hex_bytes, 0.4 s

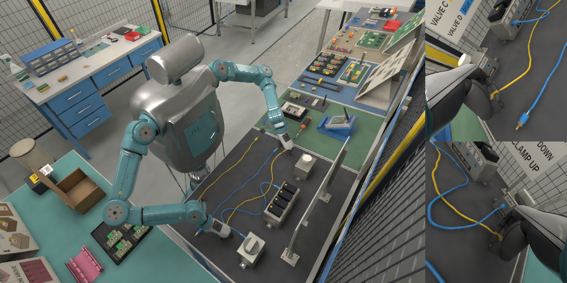R -85 1030 358, -3 100 -2, 92 2 -40, 0, tips 18 36 105, 19 56 108, 7 44 64. L 264 1012 783, 3 99 14, -52 -10 85, 0, tips 18 -36 105, 19 -56 108, 7 -44 63. Base. Camera 1056, -9 74 66, 99 13 0

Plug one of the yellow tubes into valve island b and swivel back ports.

7D588A7D67478CF2A9FF78008008007F77F17F980080D7F9B776086C872E734CF2FE9800800800800800800800800800800800800
